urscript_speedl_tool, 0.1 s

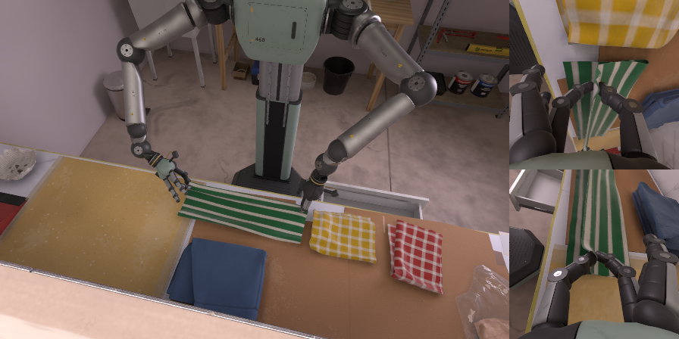R -263 1065 735, 76 52 -38, -18 -40 -90, 0, tips 0 -5 144, 23 78 145, 0 7 148, -23 87 141. L 191 1064 631, -24 96 -17, -21 -22 -95, 0, tips 0 10 146, 23 -78 145, 0 -6 148, -23 -78 145. Base. Camera 1979, 0 79 61, 100 -1 0

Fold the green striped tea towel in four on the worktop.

speedl(in_tool([-0.023, -0.074, 0.023, 0.00, 0.00, 0.00]), a=5) # right
rq_move(254) # right
set_thumb([0.000, 0.000, 0.000]) # right
set_index([0.000, 0.000, 0.000]) # right
set_middle([0.000, 0.000, 0.000]) # right
set_ring([0.000, 0.000, 0.000]) # right
speedl(in_tool([0.008, -0.065, 0.044, 0.15, -0.03, -0.04]), a=5) # left
rq_move(255) # left
set_thumb([0.000, 0.000, 0.000]) # left
set_index([0.000, 0.000, 0.000]) # left
set_middle([0.000, 0.000, 0.000]) # left
set_ring([0.000, 0.000, 0.000]) # left
set_base([0.000, 0.000, 0.00])
